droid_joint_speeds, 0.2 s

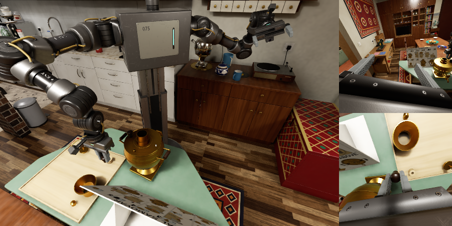R joints 93 50 -121 107 -62 -6 7, 463 -372 160, 0 0 -100, -68 -74 0, 24. L joints 0 62 51 134 -63 10 -105, 445 398 556, 80 -58 -15, -59 -72 -37, 110. Torso joints 875. Base. Camera 956 -260 713, -75 28 -60, 36 93 -1

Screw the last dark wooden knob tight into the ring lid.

[0.40, -0.42, -0.03, -0.13, -0.13, 0.41, -0.36, 1.00, 0.00, 0.00, 0.01, 0.00, 0.00, 0.00, 0.01, 0.00, -0.003, 0.000, 0.000, 0.00]
